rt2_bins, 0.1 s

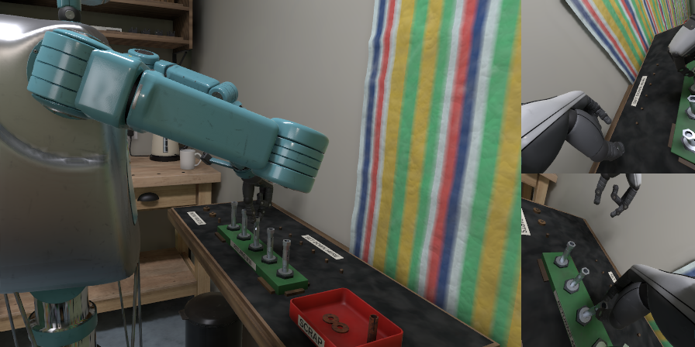R 432 9 118, -1 0 -100, 90 43 -1, 4, tips 15 32 124, 16 58 125, 7 44 63. L 523 219 204, 0 0 -100, -86 51 0, 25, tips 15 -19 124, 15 -74 126, 6 -44 74. Base. Camera 37 -815 422, 43 88 -21, 90 -43 4

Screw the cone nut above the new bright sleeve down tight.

0 127 128 128 128 128 87 255 128 128 128 128 128 128 128 128 128 128 128 128 128 128 128 191 128 128 128 128 128 128 128 128 128 128 128 128
